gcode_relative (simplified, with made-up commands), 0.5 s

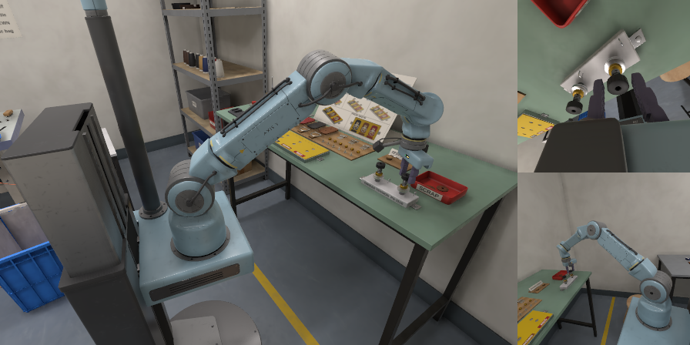R 681 -84 936, 0 -1 -100, -26 -97 1, 36. Base. Camera 24 -607 1386, 29 81 -52, 93 -36 -3

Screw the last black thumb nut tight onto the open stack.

G91 G1 X-17.1 Y-5.3 Z-0.3 A0.5 B0.3 C59.3 S36.2
